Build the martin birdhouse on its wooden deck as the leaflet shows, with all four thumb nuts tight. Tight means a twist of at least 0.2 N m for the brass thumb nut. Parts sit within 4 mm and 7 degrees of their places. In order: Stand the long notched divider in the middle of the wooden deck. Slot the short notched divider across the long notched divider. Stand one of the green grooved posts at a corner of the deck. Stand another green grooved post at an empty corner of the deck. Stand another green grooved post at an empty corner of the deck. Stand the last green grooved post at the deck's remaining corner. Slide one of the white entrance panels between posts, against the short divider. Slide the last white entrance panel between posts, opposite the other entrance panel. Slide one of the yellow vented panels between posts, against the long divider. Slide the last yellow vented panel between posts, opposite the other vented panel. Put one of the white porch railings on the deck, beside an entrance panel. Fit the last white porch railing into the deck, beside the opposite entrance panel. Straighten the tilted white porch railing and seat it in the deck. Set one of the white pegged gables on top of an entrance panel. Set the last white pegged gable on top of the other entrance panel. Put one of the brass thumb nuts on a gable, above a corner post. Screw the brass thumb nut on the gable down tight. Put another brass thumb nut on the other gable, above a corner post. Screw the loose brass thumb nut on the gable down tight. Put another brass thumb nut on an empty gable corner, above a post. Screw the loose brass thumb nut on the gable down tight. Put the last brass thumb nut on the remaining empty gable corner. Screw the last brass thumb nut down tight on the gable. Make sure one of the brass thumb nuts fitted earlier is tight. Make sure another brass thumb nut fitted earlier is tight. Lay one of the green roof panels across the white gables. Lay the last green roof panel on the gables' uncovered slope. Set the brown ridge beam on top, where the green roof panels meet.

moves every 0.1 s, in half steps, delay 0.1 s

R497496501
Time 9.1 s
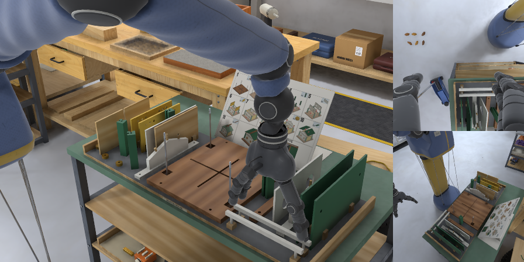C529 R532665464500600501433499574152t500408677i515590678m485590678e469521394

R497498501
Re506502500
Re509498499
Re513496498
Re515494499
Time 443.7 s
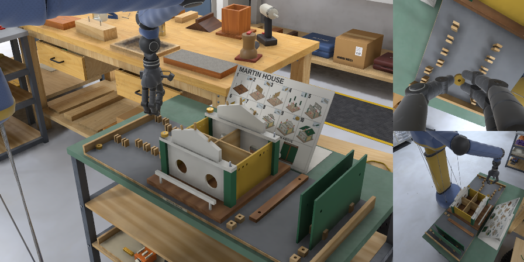C529 R456698667501600500468501405013t500480676i515516678m485515678e493563577

R547448417498488499500
R547448417497488501500
R544448418497486501500e535454419
R544448418498486499500e531452418
R544448418498488499500e529458413
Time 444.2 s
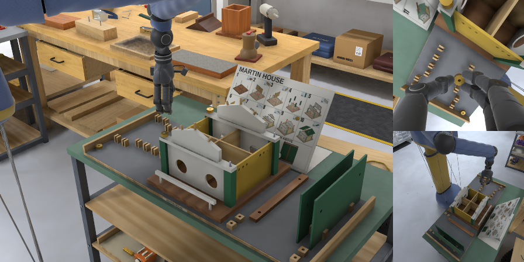C529 R468686646501600500479501402013t500480676i515516678m485515678e505550553

R546448419497488501500e526462409
R546450419497488501500e519462411
R544448418497488501500e516464408
R544448418498486499500e515472405
R544446418498486499500e511468404
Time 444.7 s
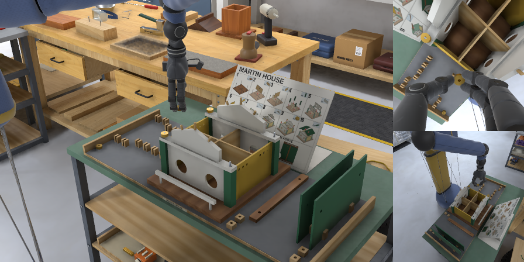C529 R482672623501600500491500400013t500480676i515516678m485515678e510539526

R544452418497488501500e506470406
R545454416497488501500t500513495i500489495
R547456415498486499500
R548462413498486499500
R548470413498486499500e491490399
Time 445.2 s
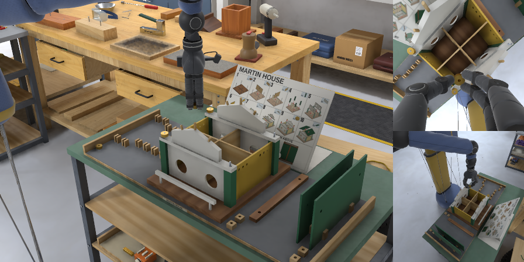C529 R495660599501600500504500400013t500480676i515516677m485515678e510533497

R549482411498486499500e488496402
R547498410498486499500e487508404
R547512410500488500500e485518410
R549526411498488499500e485524416
R548532413498486499500e484530420
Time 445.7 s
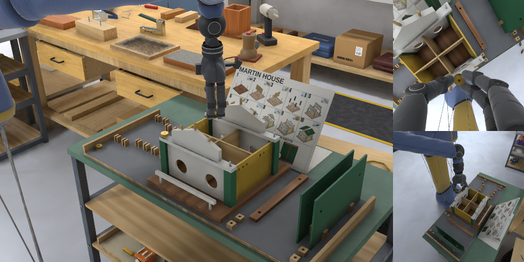C529 R510660574501600500517500401013t500480676i515516677m485515678e506535471

R539546425498488499500e487534436
R527566448e494532464
R513576471501496498500e500544487
R503570491501498498500e504552495
R499550497e503542499
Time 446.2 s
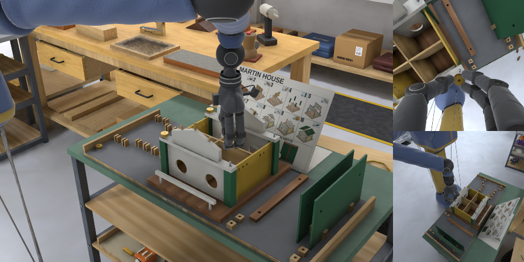C529 R518677559501600500525500403013t500480676i515516677m485515678e505545462

R496530499
R496512501
R496504501
R496502501
hold
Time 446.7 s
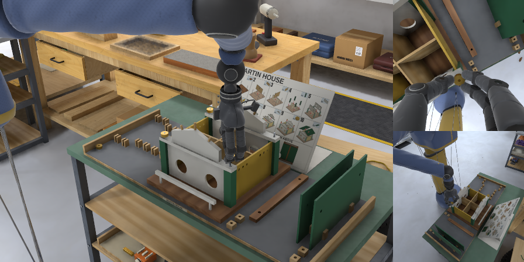C529 R518684559501600500524500403013t500480676i515516677m485515678e505549463

Ri500489496m500488495
hold
hold
hold
hold
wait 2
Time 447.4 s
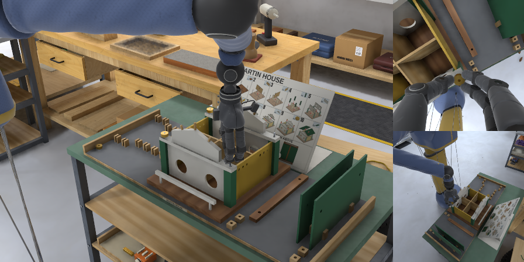C529 R518684559501600500524500403013t500480676i515516677m485515678e505549463

hold
R496500501
R494504500e500520500
R494506500e499526496
R496506499e499520496
Re499514497
hold
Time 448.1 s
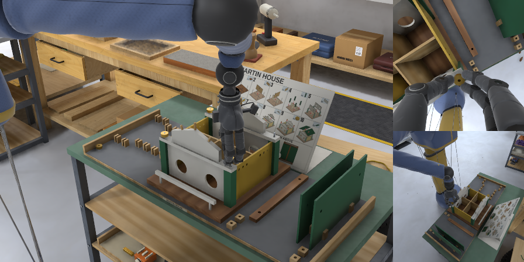C529 R518686559501600500524500403013t500480676i515516677m485515678e505552462

hold
hold
hold
R497502501497500501500
R497506501494500504500
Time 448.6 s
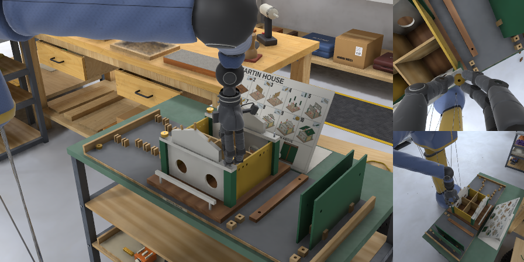C529 R518686559501600500524499403013t500480676i515516677m485515678e506553463

R497508501494502504500
R499508502494510504500
R497502501497542503500
R498498499500578500500
R499498497500596500500e497512484
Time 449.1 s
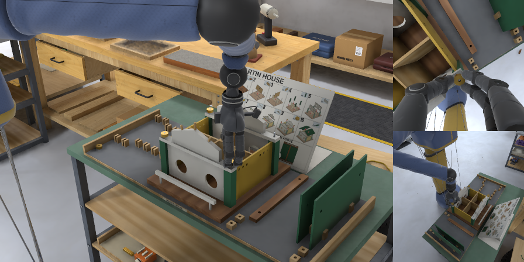C529 R518688559496600496502496400013t500480676i515516677m485515678e506555465

R498498499500600500500
R500498500498600499500
R500498500498598499500
R498498499500596500500e494512481
R498498499500594500500
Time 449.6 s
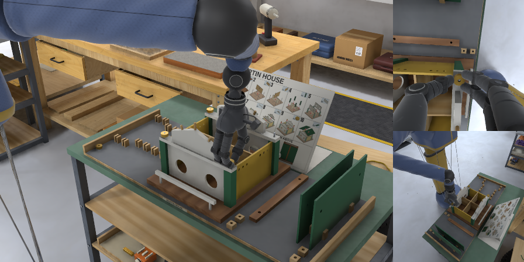C529 R518689559495600500420496440013t500480676i515516677m485515678e505558460

R499498502500572500500
R499498502500534500500
hold
hold
Rt500510497i500492497m500491496
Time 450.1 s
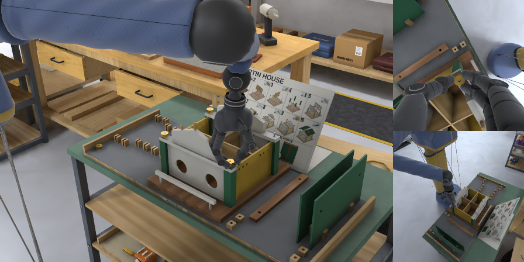C529 R518689559495600503402496479013t500480676i515516677m485515678e504559459

Rt500503499i500497499m500497499
Rt500499500i500501500m500501500
R497498501t500498500i500502500m500502500
Rt500496500i500503500m500503500
hold
Ri500502500m500502500
Rt500501500
R497496501501494498500t500501500
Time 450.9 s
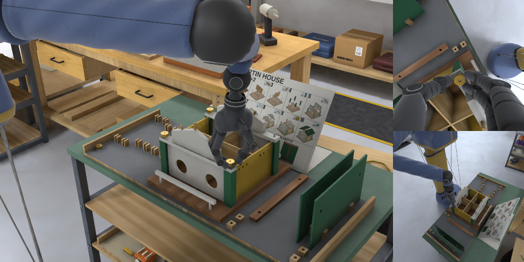C529 R519689559495600503402496478022t500475676i515520677m485519678e504559459

R497496501498458493500
R499496502495420490500e510488527
R499496504496406492500
R496496505499404497500
R494496500499404497500e502490505
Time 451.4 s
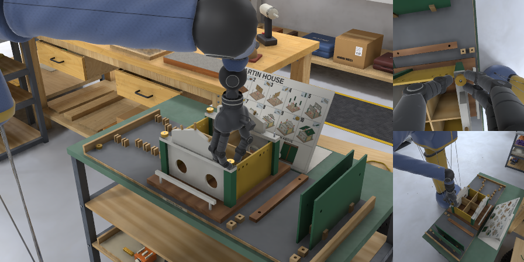C529 R519689560500600499431500428022t500476676i515522678m485521678e506557462

R494496500501404498500
R495494502500406500500
R495496502500406500500t500501501e502488507
R495496502500430500500t500504500i500496500
R496496501500466500500t500505500m500501500
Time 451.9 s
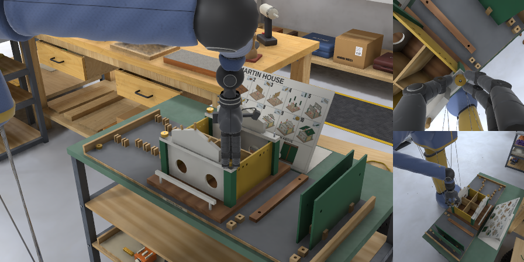C529 R518688560501600500513499401021t500477677i515521678m485521678e506553464

R498496499500514500500t500501500i500501501m500499500
R500498500500562500500t500503499i500498499m500496499
R500498500500588500500t500508496i500494497m500491497
R500498500500596500500t500513494i500490496m500488496e501510496
R501496498500596500500
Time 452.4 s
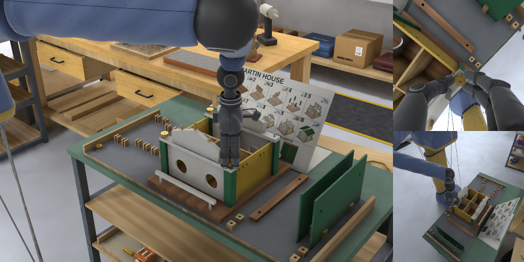C529 R518689560501600499472499404015t500481676i515519677m485520678e506556463

R501496498500594500500m500488497
R499496497501594498500t500508497i500494498m500492497
R499496497499594497500t500502499i500498499m500498499
R499496497498584499500t500499500i500501500m500501500e500506500
R497496501500520500500t500498500i500503500m500503500
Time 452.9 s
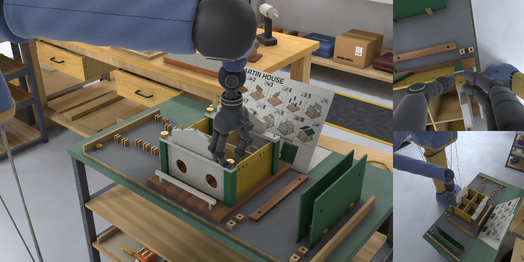C529 R519689559500600499408500462015t500481675i515519677m485520678e505559461

R497496503500446500500t500498500
R494496504500412500500e504490508
R495496502500404500500
R495496502500404500500
R493496502500406500500e502490507
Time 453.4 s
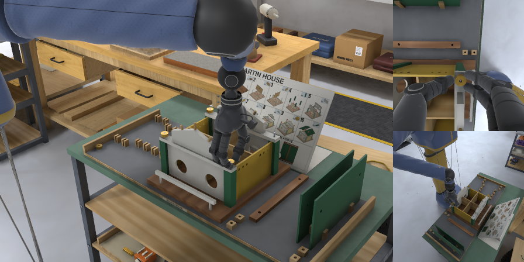C529 R519688560501600499443500418020t500479675i515522677m485523678e506556463

R494496500500406500500
R494496500500404500500
R494498500500424500500t500502501i500497501m500496500
R496496501500458500500
R497496501500504500500t500502501m500496500e500498500
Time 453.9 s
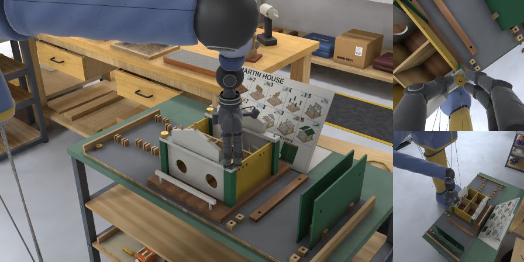C529 R518689560501600499519499402018t500480676i515521678m485521678e506554463

R500496500500554500500t500501500i500499500m500499500e501500498
R502496501500586500500t500506497i500496498m500495498
R500498500500594500500t500511495i500492497m500490496
R500500500501594498500t500512495i500491497m500488496
R501498498501594498500t500512496i500491497m500488496e499510496
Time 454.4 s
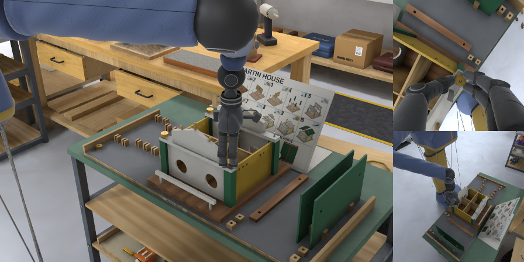C529 R519689560500600499459499409014t500482675i515518677m485520678e506557462

R499498497500594500500t500509497i500493498m500490497
R499498497500594500500t500503499i500498499m500496499
R499498497500592500500t500499500i500501500m500501500
R497498501500536500500t500498500i500502500m500502500e500502500
R497498503500458500500t500498500i500503500m500502500
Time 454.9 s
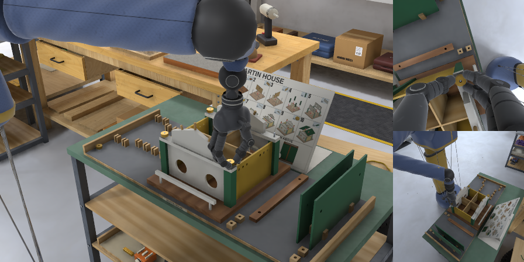C529 R519689559500600499405500470016t500481676i515519677m485521678e505558461

R496498505500416500500i500502500m500502500
R494496504500406500500e504492508
R495494502501404498500m500500499
R494494500501404498500m500499500
R492496499500404500500e501490503
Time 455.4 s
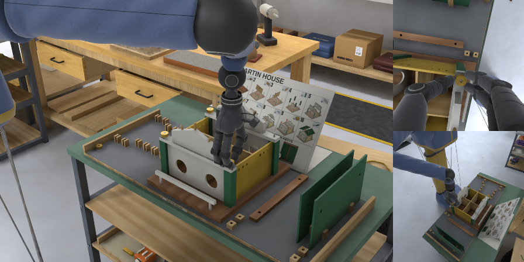C529 R519688560501600499455500411020t500480676i515522678m485523678e506556462

R494498500500404500500e502490507
R495496502500418500500t500498501i500496501m500496500
R494496500500452500500m500495500
R496496501500480500500m500499500
Rt500502499i500499499m500499499
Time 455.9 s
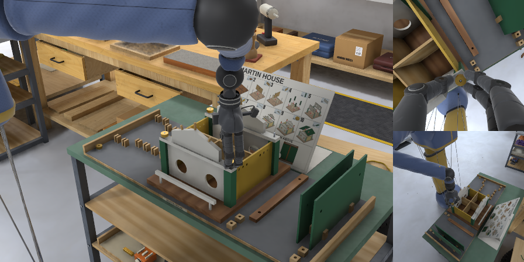C529 R518688560501600500522499402019t500478676i515520679m485520678e506554463

R497498501500498500500t500507498i500496498m500496498
Rt500512496i500492496m500491497
Rt500513495i500490496m500490496
Ri500489496m500489496
R498496499500504500500m500489497
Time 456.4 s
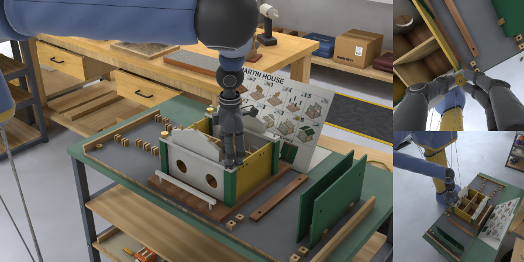C529 R518689560501600499524499403014t500482675i515519677m485519677e506554463

R498496499500532500500t500511496i500490497
R500496500501570498500
R500498500501590498500i500491497
R500498500500594500500e502504501
R503496499500594500500
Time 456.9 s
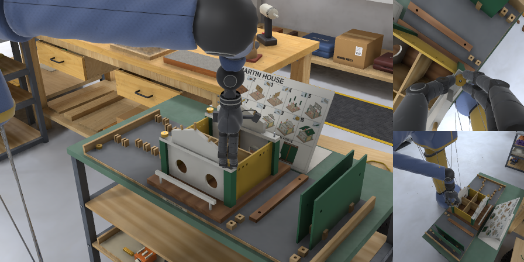C529 R519689560500600499454500411013t500482675i515518677m485519678e506556463

R501498498500594500500
R501498498500594500500t500507497i500494498m500493497
R501498498498594499500t500502499i500499499m500498499
R499498497498582499500t500499500i500501500m500501500e500506500
R497496501501514498500t500497500i500502500m500502500
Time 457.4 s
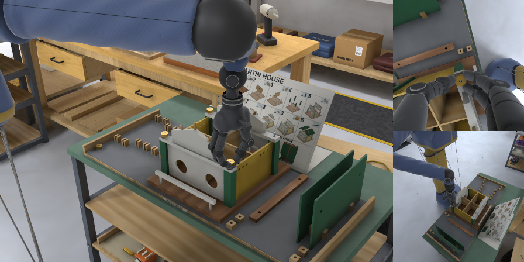C529 R519689559500600499405499470015t500482675i515519677m485521678e505559461

R497496503501440498500t500497500i500503500m500502500
R495498502500408500500e505490510
R494498504500404500500m500501500
R494496504500404500500
R493496502500404500500
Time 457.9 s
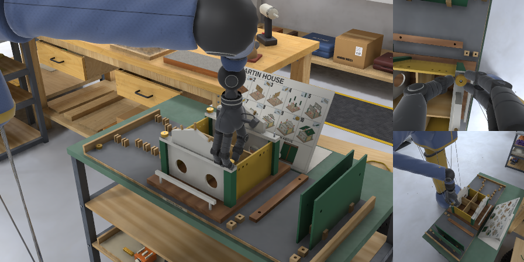C529 R519689560501600499452500412021t500479675i515522678m485523678e506556463

R492496499500406500500i500499500e501492504
R492496499500406500500t500498501i500500501e502484507
R493496502500426500500t500502501i500496500m500495500e501494503
R496498501500460500500i500496500
R498498499500510500500t500504501i500499500m500495500
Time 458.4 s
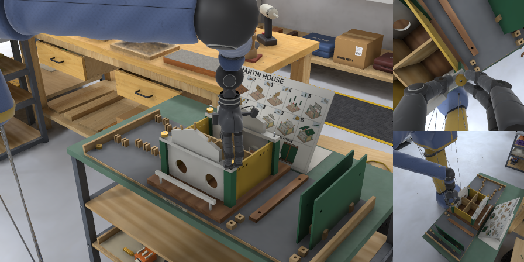C529 R518689560501600499522499402019t500479676i515521678m485521678e506554464

R502496501500560500500t500501499i500498499m500499499e498506499
R502496501500588500500t500505497i500495498m500495498
R500496500501594498500t500510495i500491497m500491496
R501498498501594498500t500512495i500490497m500489496e499512496
R501496498500594500500m500488496
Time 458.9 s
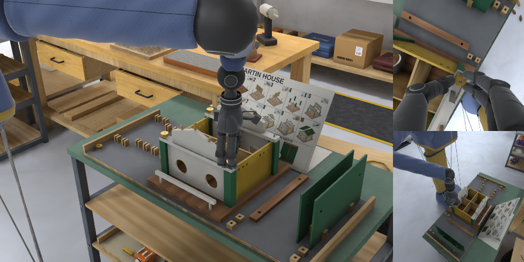C529 R519689560501600499449500414014t500482675i515517677m485520677e506556463

R500496500500594500500t500508497i500494498m500492497
R499496497500594500500t500502499i500498499m500497499
R499496497500590500500t500499500i500501500m500501500
R497496501501530498500t500497500i500503500m500502500e501496503
R497496503501452498500m500502500
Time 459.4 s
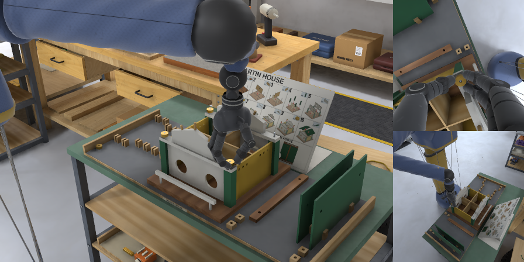C529 R519689559500600500405500467017t500481675i515519677m485522678e505558461

R496496505500412500500
R495498502498404499500
R495498502498404499500e504490512
R493496502500404500500
R493494502500404500500
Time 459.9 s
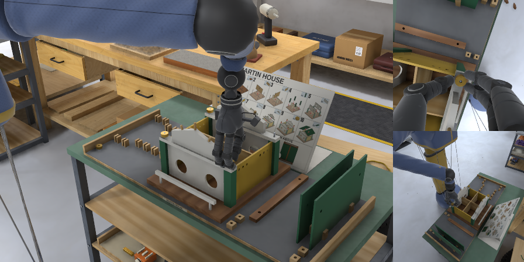C529 R519689560501600499466499406020t500479675i515522677m485523678e506556463

R492498499500406500500e501492504
R494498500500422500500t500502501i500497500m500496500
R496496501500454500500
R496496501500480500500i500500501m500496500
Rt500499500i500499500m500499500
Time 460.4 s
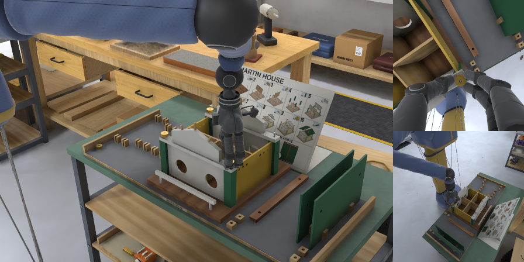C529 R518689560501600499523499403017t500481676i515521678m485521678e506554464

Rt500505498i500495498m500495498
Rt500508496i500493497m500493497
Rt500507498i500494498m500494498
R497496501500518500500t500507497i500494498m500494498
R500496500500556500500t500506498
R500496500500584500500t500507498i500493499m500492498e499508496
R502496501500594500500t500508497i500493498m500492497
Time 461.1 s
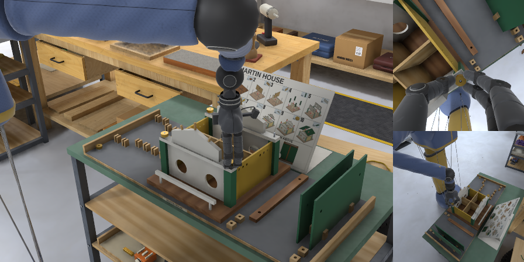C529 R518689560501600499495499400015t500482675i515519677m485520678e506555463

R503496499501594498500t500510496i500492497m500490497
R501496498501594498500t500511495i500490496m500489496e498512493
R501496498500594500500t500509496i500492497m500491497
R501496498500594500500t500504499i500497500m500496499
R499496497500594500500t500499500i500501500m500501500
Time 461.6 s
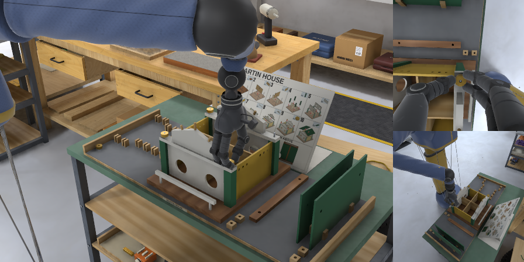C529 R519689560500600499419500442014t500483675i515518677m485520678e505558462

R498496499500544500500t500498500i500502500m500502500e500504500
R497496501500466500500t500497500i500503500m500503500
R496496505501418498500
R494498504501404498500e505488510
R493498502500404500500
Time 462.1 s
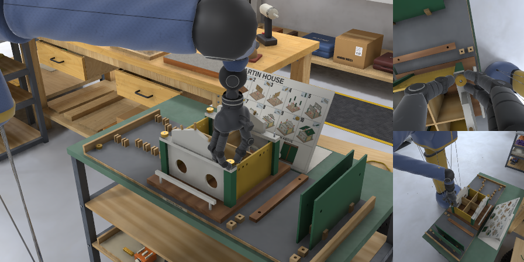C529 R519689560500600499425500434021t500479676i515522678m485523678e506557462

R493496502500404500500
R493496502500404500500t500499500m500499500
R492496499500406500500t500498500e501490504
R492498499500416500500t500502501i500495500m500495500
R496496501500446500500m500495500
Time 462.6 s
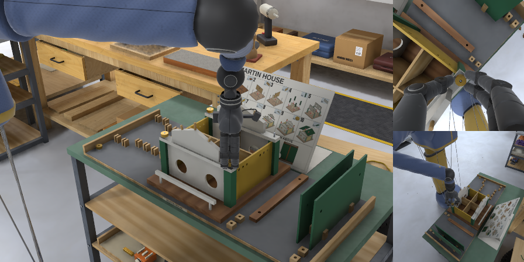C529 R518689560501600500506500400022t500478676i515522678m485523678e506554463

R497496501500488500500m500495500
R499496502500540500500t500500499i500499499m500499499
R500496500500580500500t500505498i500495498m500495498e498508499
R502498501500594500500t500510495i500492496m500491496
R502498501501596498500t500512495i500491496m500490496
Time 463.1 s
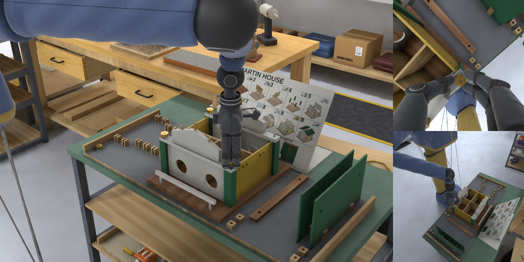C529 R518689560500600499481499402016t500481676i515519678m485520678e506555463

R501496498501594498500t500511496i500490497m500488496
R501496498500594500500e499510496
R499496497500594500500t500505499i500496499m500494499
R499496497498594499500t500499500i500501500m500501500
R498496499500558500500t500498500i500502500m500502500
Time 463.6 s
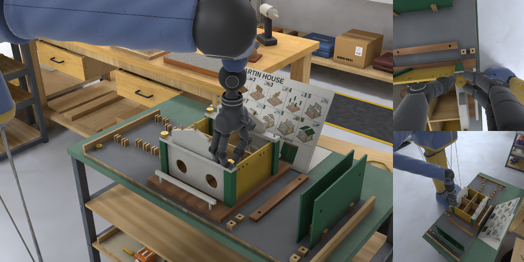C529 R519689559500600499411500454014t500482676i515518677m485520678e505559461

R497496503500482500500t500498499i500503499m500502499e499496502
R496496505500424500500
R494498504500406500500m500501500
R493500502500404500500i500499500e502492505
R495496502501404498500m500500501
